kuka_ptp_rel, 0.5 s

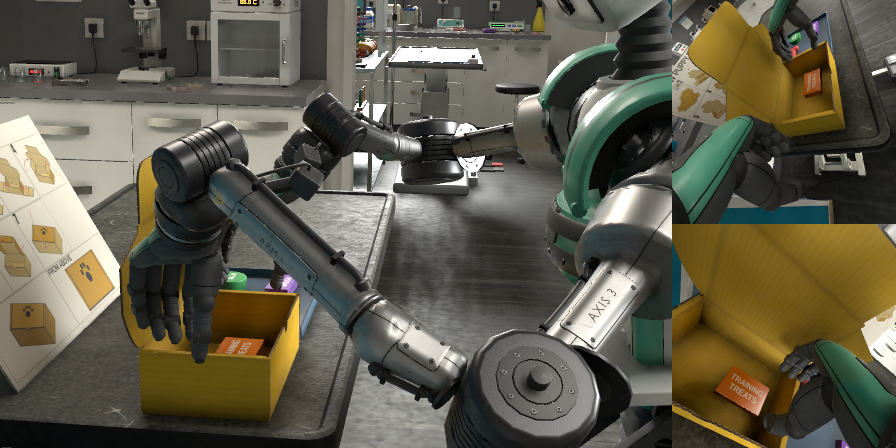R joints 74 36 -67 117 42 -93 69, 493 -54 110, 1 1 -100, 100 1 1, 57, tips 15 10 125, 21 83 126, 4 81 126, -13 83 122, -27 85 110. L joints 46 52 -21 106 84 -88 -27, 487 227 134, 0 1 -100, -48 88 1, 41, tips 15 -19 125, 21 -75 125, 4 -75 126, -12 -76 121, -28 -78 109. Torso joints 261. Base. Camera 238 1121 484, 12 -96 -25, -99 -13 2

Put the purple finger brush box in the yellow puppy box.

R: PTP_REL {A1 -4.25, A2 20.11, A3 5.29, A4 6.77, A5 6.73, A6 9.72, A7 -8.07}
R: GRIP(49.1)
R: SET_thumb({thumb_x 0.2, thumb_y 4.5, thumb_z -0.5})
R: SET_index({index_x 0.0, index_y -2.5, index_z -0.6})
R: SET_middle({middle_x 0.1, middle_y -2.5, middle_z -0.4})
R: SET_ring({ring_x 0.0, ring_y -1.3, ring_z 0.0})
R: SET_little({little_x 0.1, little_y -1.9, little_z 0.0})
L: PTP_REL {A1 -0.08, A2 0.05, A3 0.07, A4 -0.06, A5 0.07, A6 0.03, A7 -0.11}
L: GRIP(41.6)
